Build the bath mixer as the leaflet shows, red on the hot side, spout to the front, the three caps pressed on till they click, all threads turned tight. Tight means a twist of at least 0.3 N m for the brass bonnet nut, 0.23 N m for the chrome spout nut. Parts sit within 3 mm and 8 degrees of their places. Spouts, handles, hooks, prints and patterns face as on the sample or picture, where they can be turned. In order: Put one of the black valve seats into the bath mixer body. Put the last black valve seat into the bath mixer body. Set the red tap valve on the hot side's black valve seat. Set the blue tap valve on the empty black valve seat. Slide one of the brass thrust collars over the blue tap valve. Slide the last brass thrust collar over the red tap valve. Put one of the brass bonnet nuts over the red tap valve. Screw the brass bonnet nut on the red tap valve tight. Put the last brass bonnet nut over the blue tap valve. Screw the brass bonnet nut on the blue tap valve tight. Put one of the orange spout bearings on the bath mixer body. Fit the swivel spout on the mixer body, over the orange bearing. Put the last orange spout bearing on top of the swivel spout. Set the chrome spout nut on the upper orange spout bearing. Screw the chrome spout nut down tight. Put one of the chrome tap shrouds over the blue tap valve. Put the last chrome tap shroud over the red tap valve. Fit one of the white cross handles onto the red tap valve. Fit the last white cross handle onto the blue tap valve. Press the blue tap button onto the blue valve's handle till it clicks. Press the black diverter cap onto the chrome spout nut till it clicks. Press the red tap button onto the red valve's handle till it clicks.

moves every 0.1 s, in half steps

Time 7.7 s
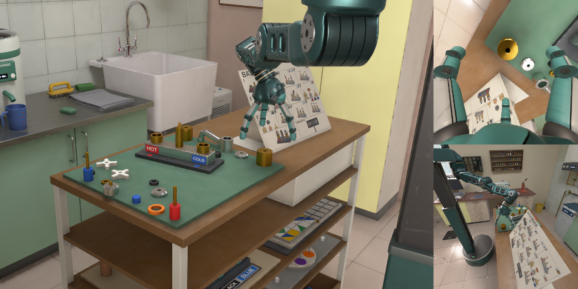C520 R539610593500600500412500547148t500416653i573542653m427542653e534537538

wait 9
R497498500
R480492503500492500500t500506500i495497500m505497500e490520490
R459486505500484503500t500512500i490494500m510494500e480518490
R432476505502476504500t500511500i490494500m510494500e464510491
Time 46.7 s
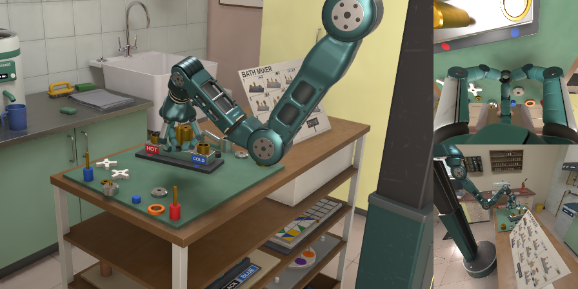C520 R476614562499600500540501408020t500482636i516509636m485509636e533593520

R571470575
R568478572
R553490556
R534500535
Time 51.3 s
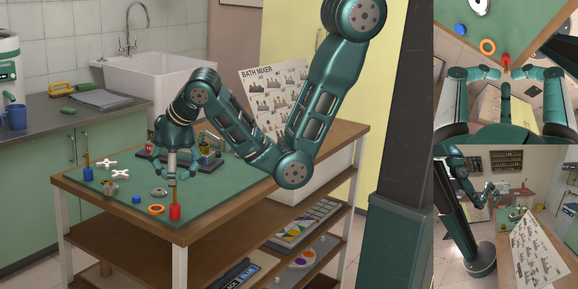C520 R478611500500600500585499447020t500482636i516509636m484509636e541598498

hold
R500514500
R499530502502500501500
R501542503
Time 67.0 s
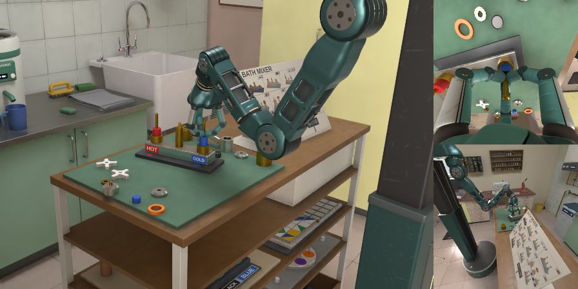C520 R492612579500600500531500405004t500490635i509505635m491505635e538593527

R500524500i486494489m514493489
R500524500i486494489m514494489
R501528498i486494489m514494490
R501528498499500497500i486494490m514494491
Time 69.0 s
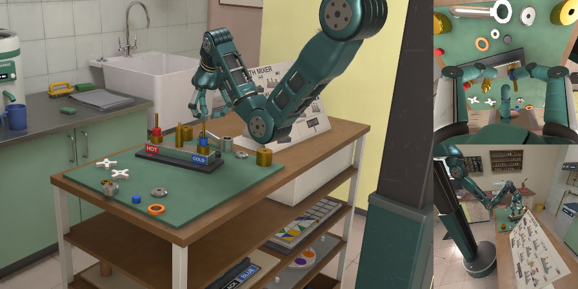C520 R495602592500600500531499405033t500475637i522512636m479512636e534587538

R513576561
R511584548
R508584532
R504582518
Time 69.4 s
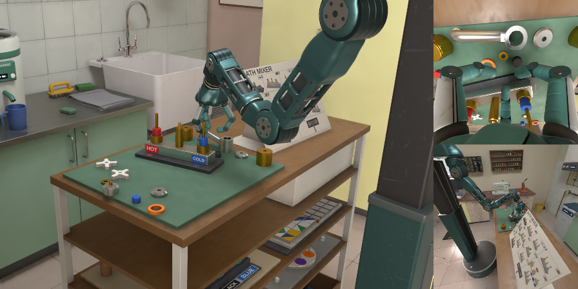C520 R497618603501600499531499405036t500474636i523513636m477513636e539588539

R501564509
R501542504
R502520501
R501508498
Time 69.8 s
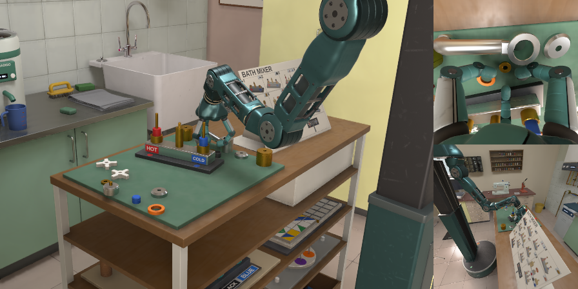C520 R498628604500600500531500405036t500474636i523513636m477513636e541590537

hold
hold
hold
R499516502500498500500
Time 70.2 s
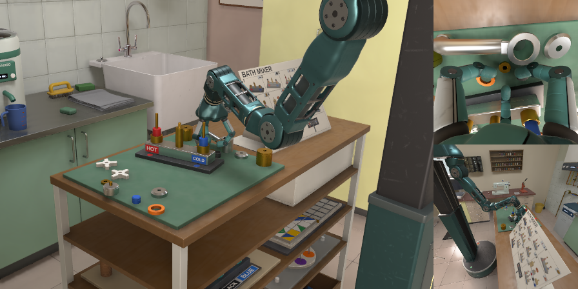C520 R498628604500600500531500405036t500474636i523513636m477513636e541590537

R499530504
R499532502500498500500
R499522502
R500512500
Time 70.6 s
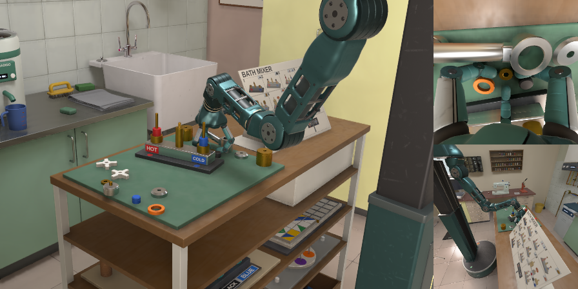C520 R497634605500600500532500405036t500474636i523513636m477513636e541590536

hold
R501502498
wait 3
R502502501t500507500i496498500m504498500
hold
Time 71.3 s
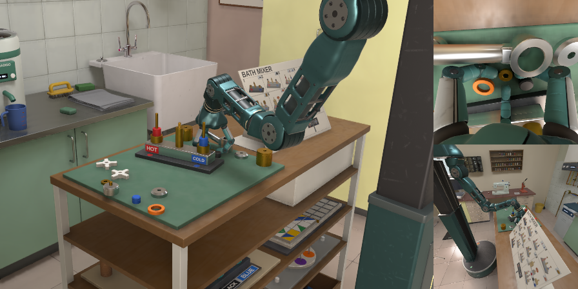C520 R498635605500600500532500405031t500477637i521512636m479512636e541590536

R501500503i496498500m504498500
R501500503t500503500i496498500m504498500
Rt500503500i496498500m504498500
Rt500498500i501500500m504498500
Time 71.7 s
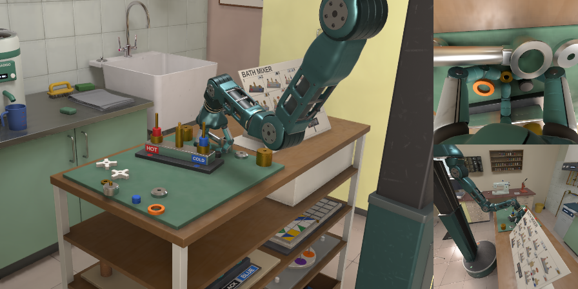C520 R498635605500600500532500405022t500481637i518510637m484509636e542590536

R500498500m504498501
Rm504498500
R498492499m504497500
R499486497m505497500
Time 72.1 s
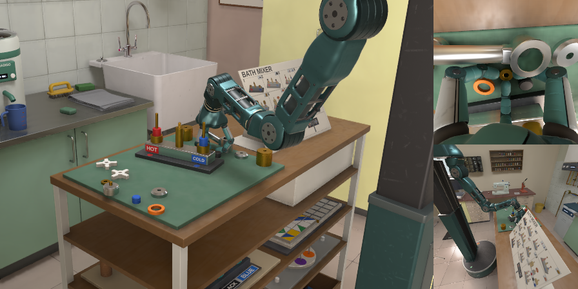C520 R498633605500600500532500405022t500478637i519511637m488507637e541590536

R497480497m504497500
R497476497m505497500
R498472499m505497500
R500470500t500501500m502499500
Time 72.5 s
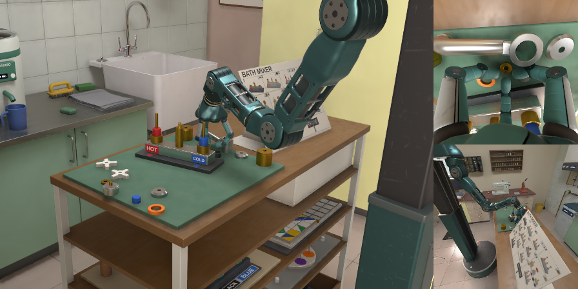C520 R497628605500600500532500405017t500479637i519511637m494503637e541590537

R501462498t500506497i493496496m505497495
R499448496t500503500i498499500m502499500
R495426484t500505501i496498501
R493410466t500504501i498499502m500500502
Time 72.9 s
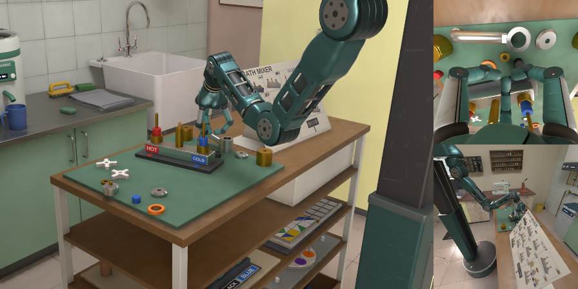C520 R497616602500600500532500405009t500484637i516509636m496502637e539588538

R489408446t500505500i496498500
R486416430t500505500i495497500
R486430419t500505500
R484442416t500505500i496498500
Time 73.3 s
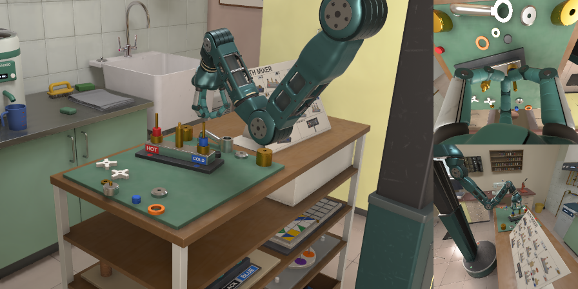C520 R494599587500600501532501405002t500489637i511506637m496502637e534587537

R485462432t500505500i495497500
R489478452t500506499
R495490477i495497499
R498498493t500503498i497498498m503498498
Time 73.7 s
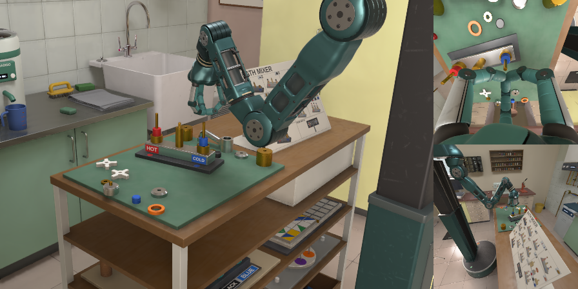C520 R492595579500600500532500405000t500492638i508505638m494503638e531587533

R500500500t500504497i496498497m505497497
Rm504497496
hold
Rt500503497
hold
Rm504498497
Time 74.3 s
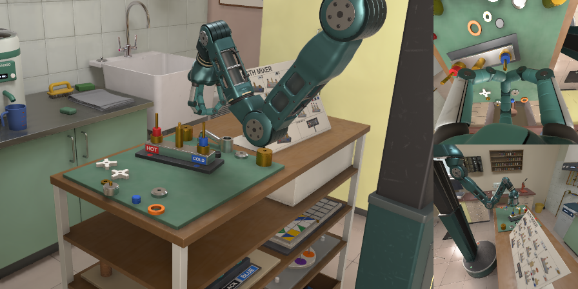C520 R492595579500600500532500405000t500492638i508505638m494503638e531587534

R501500503
R503504516
R506510532t500502497i496498497m503498497
R510526550t500497498i501500498m498501498
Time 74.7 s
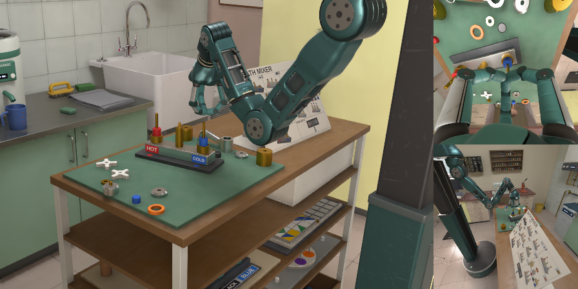C520 R493596583500600500532500405000t500491637i508505637m494503637e531587535

R514542564t500488500i508505499m488507499
R515558568t500482500i514508500m483510500
R513566566501500503500m485509500
R511574559m491505500
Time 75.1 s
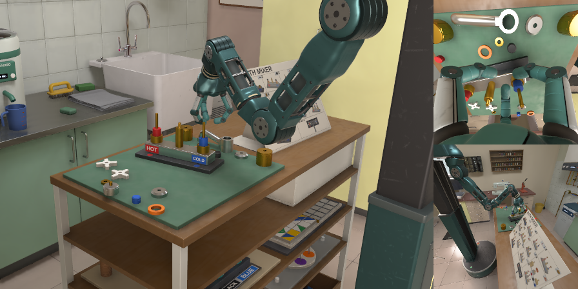C520 R496609597500600500532500405033t500474637i520512637m479512636e536587538

R510580550
R507582536
R505576523t500501500
R502558511m501500500
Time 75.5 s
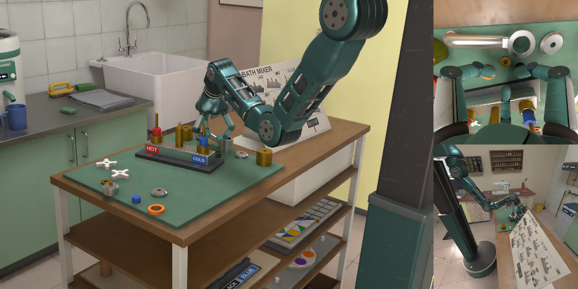C520 R497625604500600500532500405037t500473637i522513637m476514636e540589538

R501540504
R500520500
hold
hold
hold
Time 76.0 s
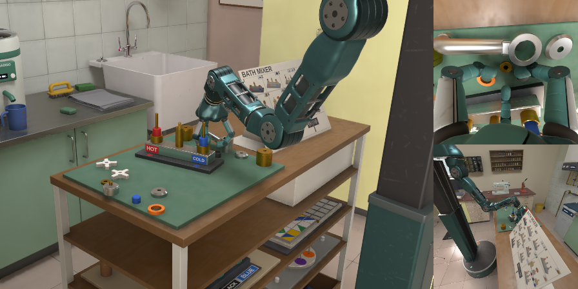C520 R497628604499600500532500405036t500474637i522513637m477513636e541590537

hold
R501516503500502500500
R503530503
R503532503
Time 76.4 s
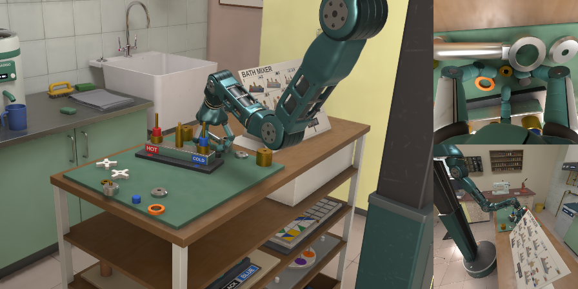C520 R498632605499600500532500405036t500474637i522513637m477513636e541590536

R501522503t500503500i498499500m502499501
R502512501t500502499i497498498m502499499
R504506501t500505497i492495495m507496496
Rt500501499i498499499m502499499
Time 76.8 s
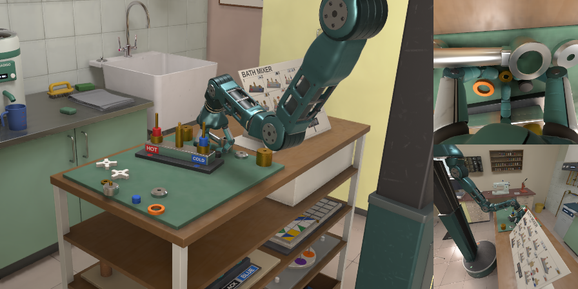C520 R498635605499600500531500405026t500477635i517510634m481511634e542591536

Rt500504499i495497498m505497498
Rt500500502i500500503m500500503
Rt500503501i498499502m502499502
Rt500498501i502501502m502499502
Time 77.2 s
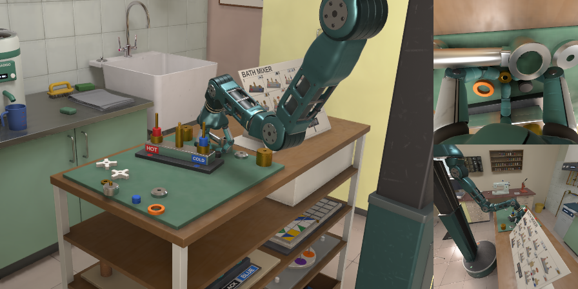C520 R498635605499600500531500405023t500479636i516509636m483510636e542591536

Rm504498500
Rm504497500
Rm504497500
Rm504497500
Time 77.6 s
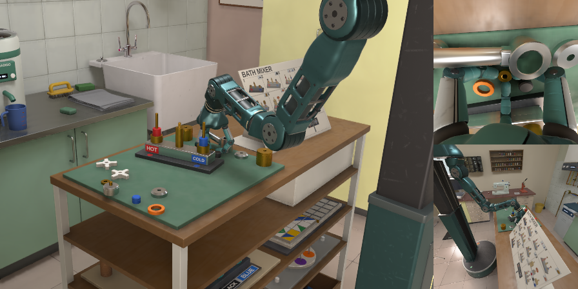C520 R498635605499600500531500405022t500477636i517510636m487507637e542591536

Rt500501500m501500500
Rt500506498i494496497m505497496
Rt500510495i488493492m510494491
Rt500512493i485491489m514492488
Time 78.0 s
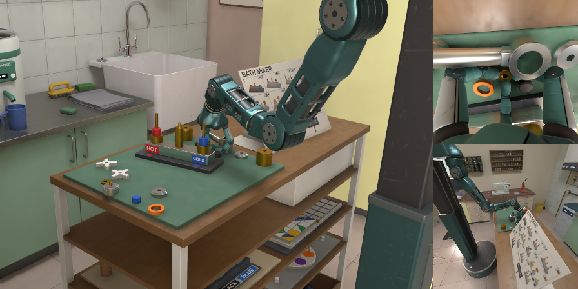C520 R498635605499600500531500405019t500479636i516509636m489506635e542591536

Rt500509494i487493491m511494491
Rt500507496i490494493m509495494
hold
hold
R500496500
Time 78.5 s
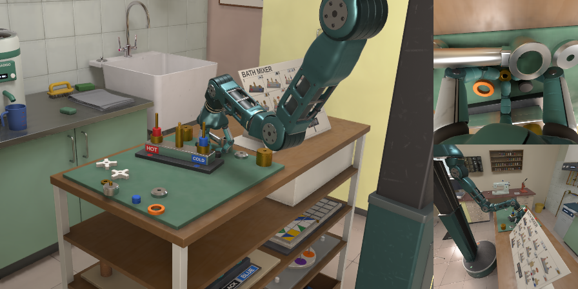C520 R498635605499600500531500405019t500479636i516509636m489506636e542591536

R498492499
R496486499
R497482497
R497474497
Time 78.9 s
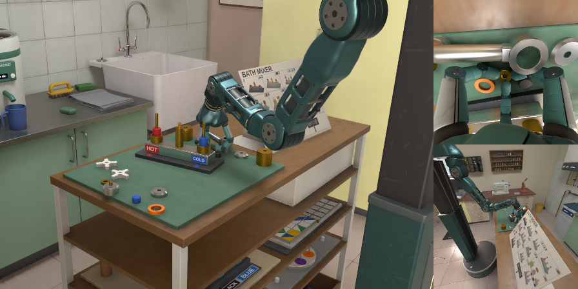C520 R498632605499600500531500405019t500479636i516509636m489506636e542590536

R497466497
R498460499499500497500
R499456497
R498440489
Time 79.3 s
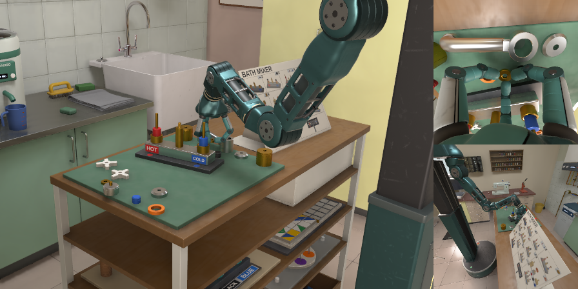C520 R497624605500600500531500405019t500479636i516509636m489506636e540589538

R495426477500500500500
R491418463t500508495i489494492m509495493
R490420450t500509494i487493491m511494492
R485426438t500511494i486493490m512493491
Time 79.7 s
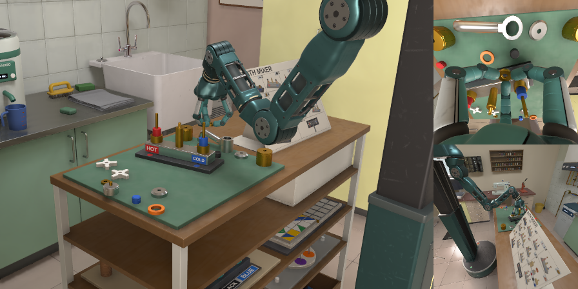C520 R496608597500600500531500405019t500479636i516509636m489506636e536588538

R484434431t500511493i485492489m513493490
R482448428i485492489m513493490
R484460431i485492489m513493490
R487476445
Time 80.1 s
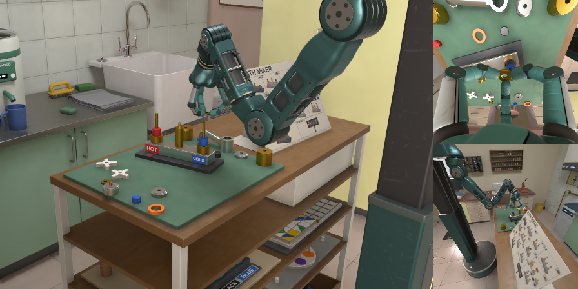C520 R493597583500600501531501405018t500479636i516509636m489506636e531587535

R491488463
R496498482t500510494i487494491m511494492
Rt500508495i489495493m509496494
Ri489495493
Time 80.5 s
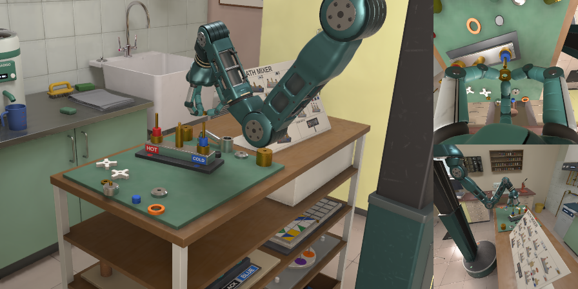C520 R491595578500600500531500405018t500479636i516509636m489506636e530587533

Ri489495493m509496494
Ri489495493m509496494
Ri489495493m509496494
Ri489495493m508496494
Ri489495493m508496494
R500502500i489495493m508496494
R500514500i489495493m508496494
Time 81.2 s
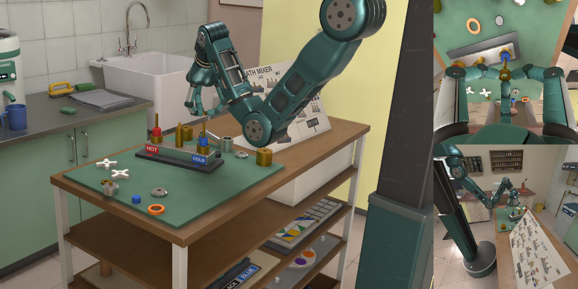C520 R491595578500600500531500405018t500479636i516509636m489506636e530587533

R502526501499500502500i489495493m508496494
R503528499i489495493m508496494
R501524498i489495493m508496494
R500518500i489495493m508496494
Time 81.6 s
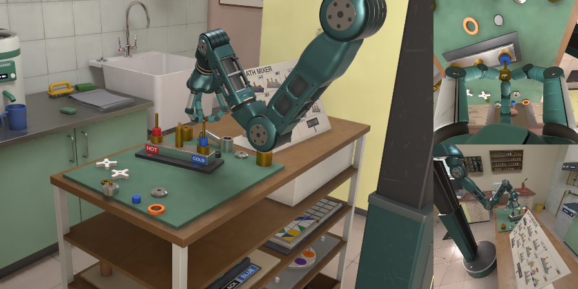C520 R492600578500600500531500405018t500479636i516509636m489506636e533589531

R500518500i489495493
R500522500i489496493
R500532500i489496493
R500542500i489496493m508496495
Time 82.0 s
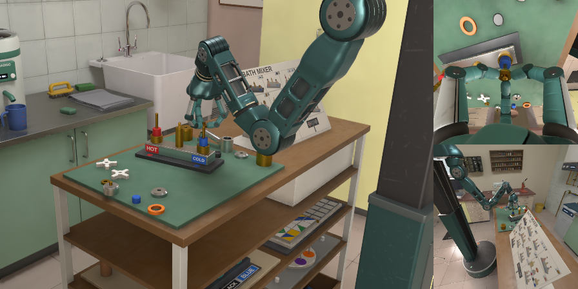C520 R491606578500600500531500405018t500479636i516509636m489506636e535591529

R500544500i489496493m508496495
R500534500i489496493m508496495
R500522500i489496493
R500512500i489496493
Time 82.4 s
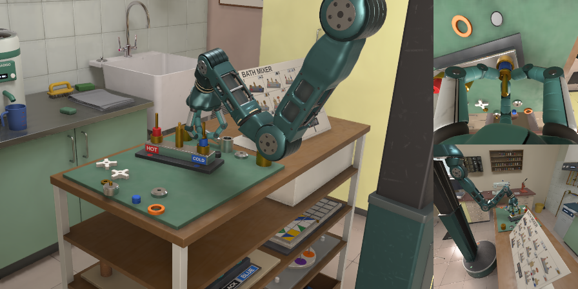C520 R491613578499600500531500405018t500479636i516509636m489506636e538593526

Ri488496493m508496495
Rt500509494i487495491m510496493
Rt500510493i486494490m511495492
Rt500508495i488495493m509496494
R500502500t500503499i496498498m503498498
R500500500t500499500i501500500m499500500
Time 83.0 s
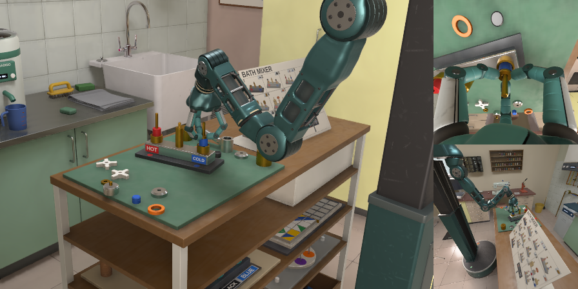C520 R491613578499600500531500405019t500479636i516509636m489506636e538593526

Rt500498500i501501500m499501500
R500498500t500498500i502501500m498501500
R501496503t500498500i502501500m498501500
R503496503t500494500i505503500m494504500
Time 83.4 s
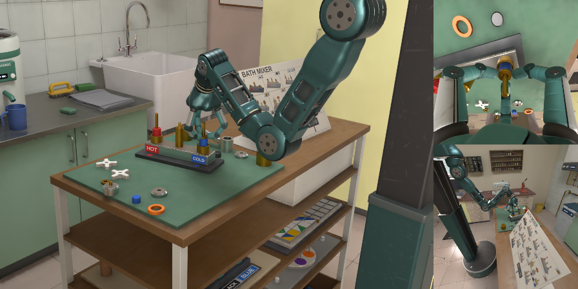C520 R492612578499600500531500405024t500476636i519511636m487508636e538593526

R502492505t500496500m491505500
R502484505t500499500
R501472503
R496458499t500496501i500500501m498501501
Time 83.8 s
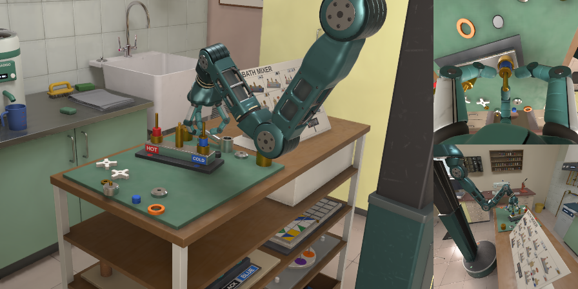C520 R492608579499600500531500405035t500474636i523513636m479512636e537592528

R479444488t500501501
R457438477t500502500
R434446465i499500500
R420462456
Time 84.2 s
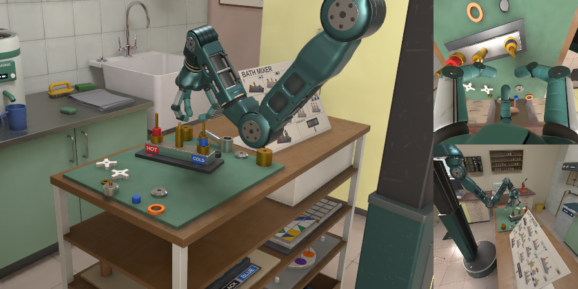C520 R482597573499600500531500405034t500474636i522513637m478513637e528587530

R413478451
R411488451
R411494452
R411498452500498500500
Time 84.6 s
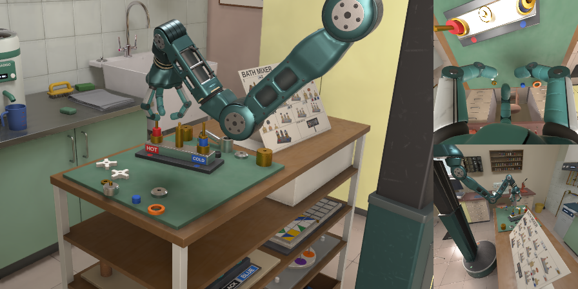C520 R463594563500600500531500405034t500475636i522513637m478513637e516580526

R409502450
R409506450
R409508450
R413510451
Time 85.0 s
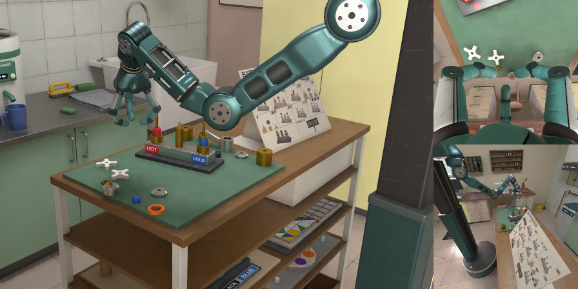C520 R444596552501600500532500405034t500475636i522513637m478513637e505573521

R416512454
R425512459
R443508468
R463506479
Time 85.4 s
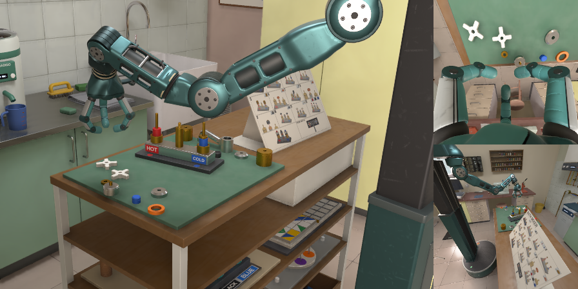C520 R430598545501600500532500405034t500475636i522513637m478513637e497564516

R482504492
hold
hold
hold
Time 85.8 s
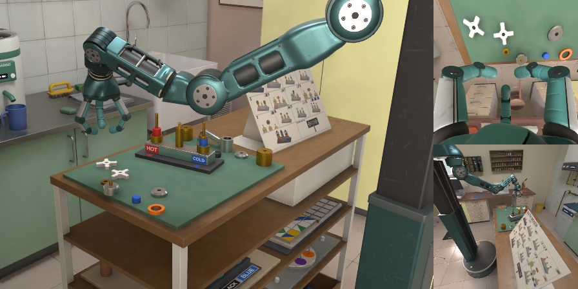C520 R428598544500600500532500405034t500475636i522513637m478513637e495562516

hold
R500508500
R500520500e503520499
R500536500e501538498
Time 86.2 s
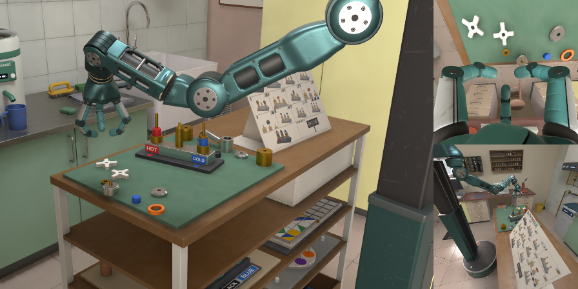C520 R428601544500600500532500405034t500475636i522513637m478513637e496563516

R500548500e501550498
R500556500e503552499
R500554500e503550499
R500550500e503548499
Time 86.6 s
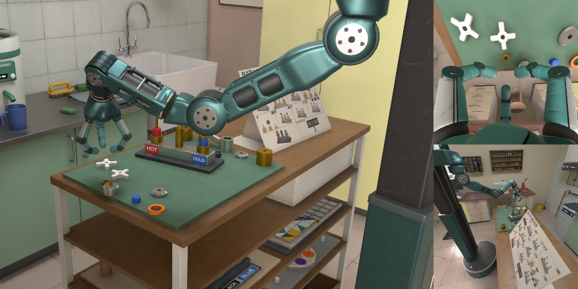C520 R428613544500600500532500405034t500475636i522513637m478513637e496574516

R500546500e501546498
R500542500e500546500
R500542500e500546500
R500544500e500546500
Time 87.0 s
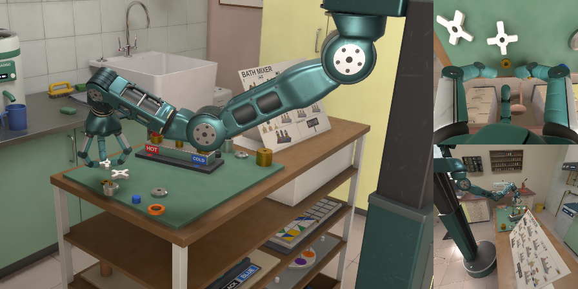C520 R428622544500600500532500405034t500475636i522513637m478513637e496584516

R500544500e500546500
R500534500e498542499
R500520500e498528499
R500506500
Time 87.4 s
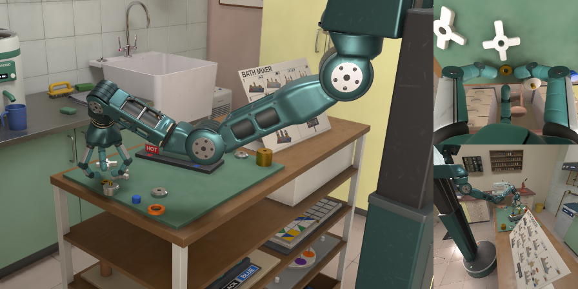C520 R428628544500600500532500405034t500475636i522513637m478513637e495592516

hold
hold
hold
hold
R500518500
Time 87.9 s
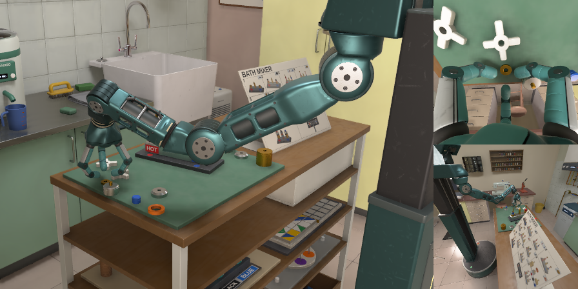C520 R428628544500600500532500405034t500475636i522513637m478513637e495592516

R502534501t500502501i498499500m502499500
R503534499t500501499i497498498m503498498
R500524500t500505497i492495495m508495495
R500514500t500501499i498499499m502499499
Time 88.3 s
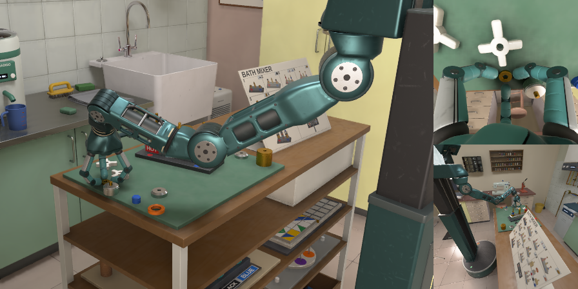C520 R428634544500600500532500405027t500477635i518511635m482511635e497594515

Rt500504499i495497498m505497498
Rt500499502i503502503m497502503
hold
Rt500501501i500500502m500500502
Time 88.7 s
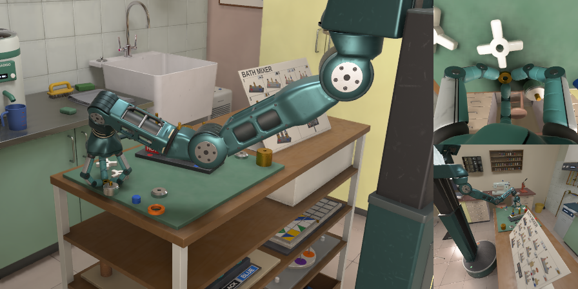C520 R428635544500600500532500405026t500478636i518510636m482510636e497594515

Rt500505501i496498501m503498501
Rm504498500
R500502500t500505500i496497500m504498500
Rt500502498i497498497m503498497
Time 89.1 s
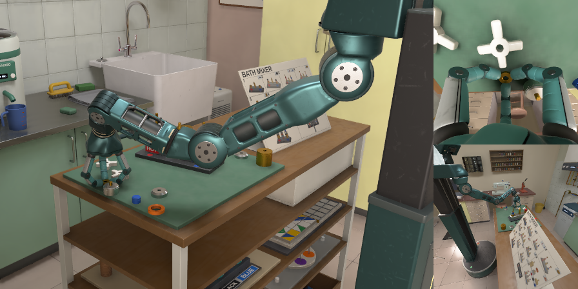C520 R429634544500600500532500405020t500482637i516509637m484509637e497594515

Rt500506495i491495493m509495493
Rt500510493i486492489m514492489
Rt500510493i486492489m515492489
hold
